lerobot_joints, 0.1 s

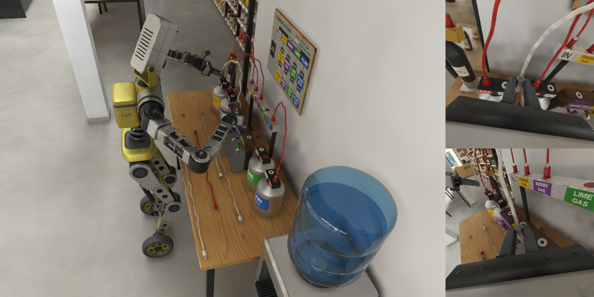R joints 71 56 -79 115 87 -23 -9, 490 -62 290, 45 80 -38, 87 -49 1, 16. L joints 36 90 -40 127 38 -40 59, 492 349 307, 88 -6 -48, -7 -100 0, 16. Torso joints 435. Base. Camera 65 -1419 1321, 19 72 -67, 97 -22 4
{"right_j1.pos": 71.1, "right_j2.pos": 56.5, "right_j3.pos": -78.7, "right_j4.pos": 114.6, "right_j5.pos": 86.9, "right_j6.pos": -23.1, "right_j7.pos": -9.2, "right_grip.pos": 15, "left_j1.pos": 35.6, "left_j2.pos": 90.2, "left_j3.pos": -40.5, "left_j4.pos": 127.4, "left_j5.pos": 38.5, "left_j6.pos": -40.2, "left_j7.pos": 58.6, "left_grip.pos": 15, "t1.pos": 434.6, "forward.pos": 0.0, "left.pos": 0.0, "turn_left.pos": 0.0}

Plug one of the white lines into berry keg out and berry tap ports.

{"right_j1.pos": 70.2, "right_j2.pos": 51.4, "right_j3.pos": -78.5, "right_j4.pos": 115.7, "right_j5.pos": 62.4, "right_j6.pos": -24.3, "right_j7.pos": 15.3, "right_grip.pos": 0, "left_j1.pos": 35.5, "left_j2.pos": 80.2, "left_j3.pos": -40.8, "left_j4.pos": 132.8, "left_j5.pos": 25.6, "left_j6.pos": -51.0, "left_j7.pos": 65.1, "left_grip.pos": 0, "t1.pos": 434.9, "forward.pos": 0.1, "left.pos": 0.0, "turn_left.pos": 0.0}
